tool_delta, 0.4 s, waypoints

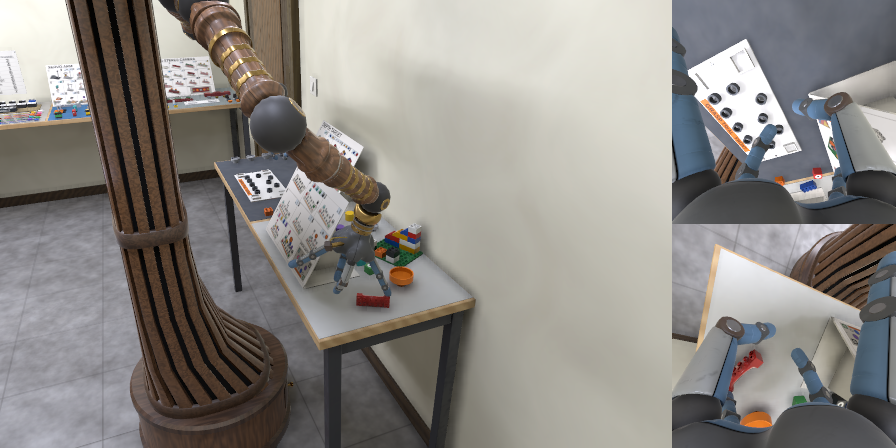R 6 788 1187, -34 94 1, 2 0 100, 40, tips 0 -30 179, 140 0 163, 0 30 179, -146 0 157. L -250 744 2166, 0 100 0, 71 0 71, 40, tips 0 30 179, 146 0 157, 0 -30 178, -146 0 157. Base. Camera 864, 0 45 89, 100 0 0

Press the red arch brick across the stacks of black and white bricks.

R498514503500501500499t500500500i506500494m500499499r500499500 L500500500500500500501t500500500i499500500m500500500r500500501 B500500500
